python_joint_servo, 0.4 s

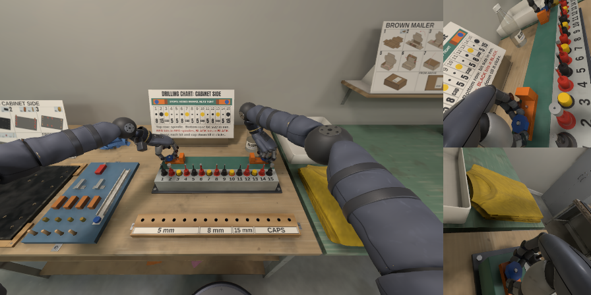R joints 89 8 -107 40 93 -115 164, 609 -196 103, 0 -1 -100, -69 -72 0, 23, tips 14 27 124, 23 66 125, 6 65 125, -10 43 56, -22 42 51. L joints 91 51 -103 84 110 -43 -29, 611 234 103, 0 -1 -100, -61 79 -1, 24, tips 15 -27 124, 24 -66 125, 6 -66 125, -10 -43 56, -22 -41 51. Torso joints 663. Base. Camera 135 0 582, 75 0 -66, -1 -100 0
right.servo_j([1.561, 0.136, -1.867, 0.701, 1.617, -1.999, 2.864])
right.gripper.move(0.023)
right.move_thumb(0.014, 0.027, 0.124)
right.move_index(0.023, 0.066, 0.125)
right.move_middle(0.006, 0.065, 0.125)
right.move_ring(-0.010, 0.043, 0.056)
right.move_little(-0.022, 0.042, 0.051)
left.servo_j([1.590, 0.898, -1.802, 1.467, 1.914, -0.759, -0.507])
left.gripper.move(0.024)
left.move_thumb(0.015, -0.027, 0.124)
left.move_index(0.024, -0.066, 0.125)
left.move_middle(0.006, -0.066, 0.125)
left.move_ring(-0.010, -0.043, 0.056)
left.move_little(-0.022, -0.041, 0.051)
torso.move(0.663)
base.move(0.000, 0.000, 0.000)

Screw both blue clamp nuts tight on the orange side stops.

right.servo_j([1.570, 0.156, -1.872, 0.759, 1.594, -1.982, 2.824])
right.gripper.move(0.030)
right.move_thumb(0.014, 0.023, 0.124)
right.move_index(0.023, 0.070, 0.126)
right.move_middle(0.006, 0.069, 0.125)
left.servo_j([1.616, 0.905, -1.838, 1.503, 1.838, -0.720, -0.366])
left.gripper.move(0.031)
left.move_thumb(0.015, -0.023, 0.124)
left.move_index(0.025, -0.070, 0.126)
left.move_middle(0.006, -0.071, 0.126)
